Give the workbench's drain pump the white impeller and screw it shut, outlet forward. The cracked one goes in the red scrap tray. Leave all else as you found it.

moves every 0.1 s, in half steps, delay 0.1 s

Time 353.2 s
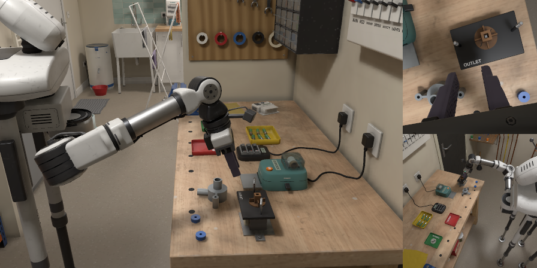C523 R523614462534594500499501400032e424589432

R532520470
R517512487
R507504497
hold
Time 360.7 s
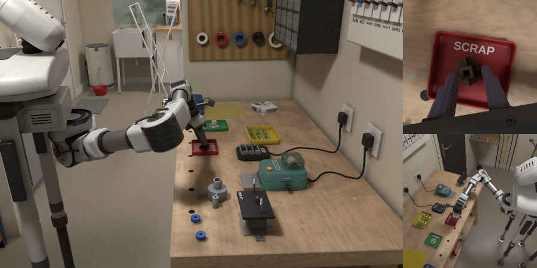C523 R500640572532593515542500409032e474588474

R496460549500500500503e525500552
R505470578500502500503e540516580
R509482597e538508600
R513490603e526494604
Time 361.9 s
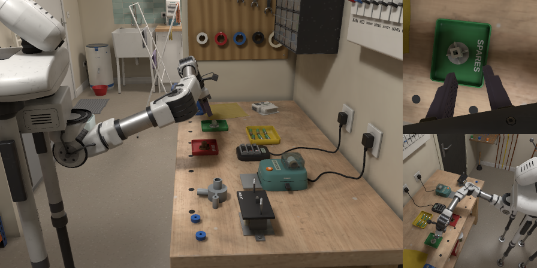C523 R506631625533593514540500408035e483587527

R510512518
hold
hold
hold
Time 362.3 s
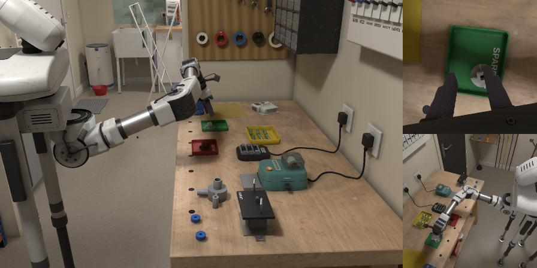C523 R508633630534593515540500408035e482589532

R491502488
R484502476499500502500
R479500469497498501500
R479500473497498501500
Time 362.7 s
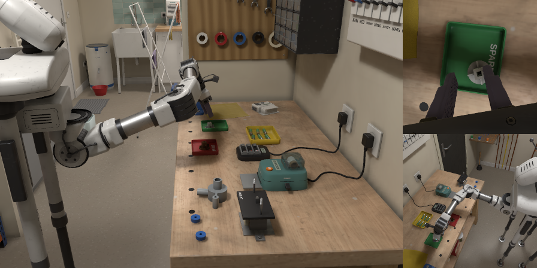C523 R507634628534593515540500408035e483588529

R487500483
R494500494499500502500
R501500498
hold
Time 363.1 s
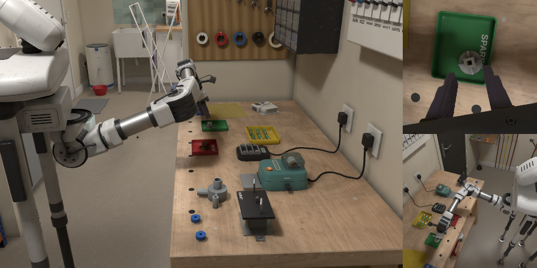C523 R504633624533593514541499409035e483587526

hold
R500500500
R503510502
R509526505
R514538508
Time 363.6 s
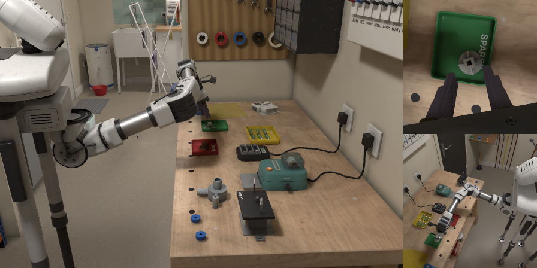C523 R504634624533593514541499409035e483588526

R514540508
R511534504
R508526502
R505516503
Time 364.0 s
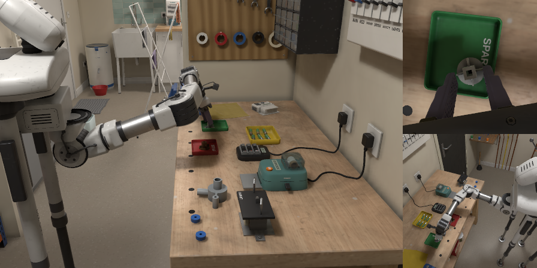C523 R507642625533593513541499409035e484592527

hold
hold
R500500500500500500465
hold
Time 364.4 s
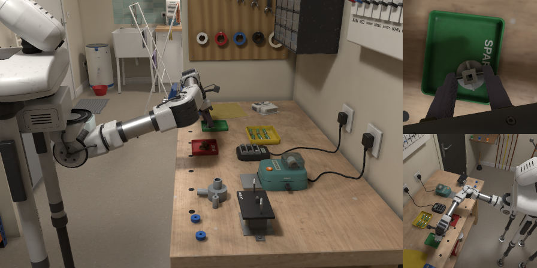C523 R507644626533593514541499409035e484593528

hold
hold
hold
hold
